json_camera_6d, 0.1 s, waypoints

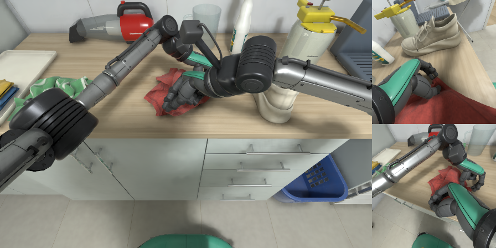R -40 -39 424, -62 63 47, -9 -65 75, 0, tips 16 47 122, 24 53 125, 6 54 124, -10 43 56, -22 42 51. L 71 -104 575, 14 82 55, -95 27 -18, 26, tips 16 -26 124, 24 -67 125, 6 -67 125, -10 -40 66, -22 -39 59. Base. Head 0 46. Camera 1293, 0 -61 -80
{"right": {"position": [-0.040, -0.039, 0.424], "rotation": [-0.776, -0.431, -0.460, -0.085, -0.651, 0.755], "gripper": 0.000, "thumb": [0.016, 0.047, 0.122], "index": [0.024, 0.053, 0.125], "middle": [0.006, 0.054, 0.124], "ring": [-0.010, 0.043, 0.056], "little": [-0.022, 0.042, 0.051]}, "left": {"position": [0.071, -0.104, 0.575], "rotation": [0.296, 0.499, -0.814, -0.945, 0.274, -0.176], "gripper": 0.026, "thumb": [0.016, -0.026, 0.124], "index": [0.024, -0.067, 0.125], "middle": [0.006, -0.067, 0.125], "ring": [-0.010, -0.040, 0.066], "little": [-0.022, -0.039, 0.059]}, "base": [0.000, 0.000, 0.000], "head": [0.001, 0.801]}

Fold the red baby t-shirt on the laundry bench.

{"right": {"position": [-0.039, -0.038, 0.424], "rotation": [-0.782, -0.433, -0.449, -0.072, -0.652, 0.754], "gripper": 0.001, "thumb": [0.017, 0.061, 0.115], "index": [0.022, 0.044, 0.121], "middle": [0.005, 0.045, 0.120], "ring": [-0.010, 0.043, 0.056], "little": [-0.021, 0.040, 0.053]}, "left": {"position": [0.067, -0.102, 0.574], "rotation": [0.290, 0.503, -0.814, -0.945, 0.286, -0.160], "gripper": 0.019, "thumb": [0.015, -0.030, 0.124], "index": [0.024, -0.062, 0.125], "middle": [0.006, -0.062, 0.125], "ring": [-0.010, -0.040, 0.065], "little": [-0.021, -0.039, 0.059]}, "base": [0.000, 0.000, 0.000], "head": [0.009, 0.800]}
